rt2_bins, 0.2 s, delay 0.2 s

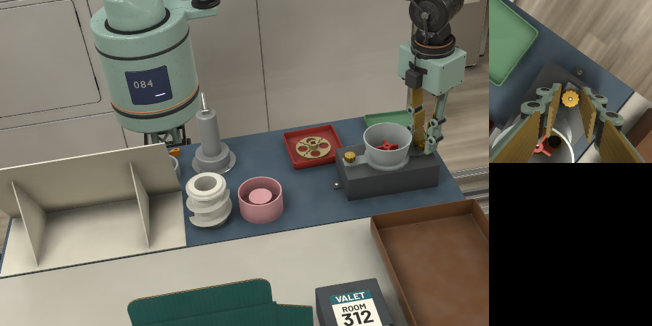R 676 651 100, 0 0 -100, 89 45 0, 31. Camera 1817 169 1037, -78 4 -63, 13 99 -10

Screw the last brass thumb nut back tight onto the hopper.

0 128 128 128 128 128 102 231
